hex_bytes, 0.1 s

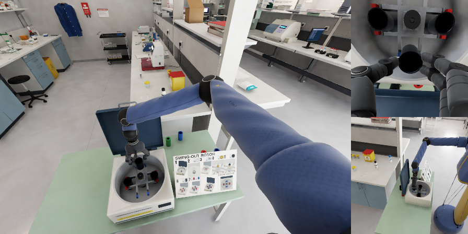R -242 807 515, 0 100 -1, -97 0 -23, 43, tips 0 -33 176, 15 32 178, -15 32 178. Base. Head -11 40. Camera 1016, 0 65 76, 100 0 0

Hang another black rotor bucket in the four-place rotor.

7FD7FE860800800800D03800800800800800800800800800800800800800800
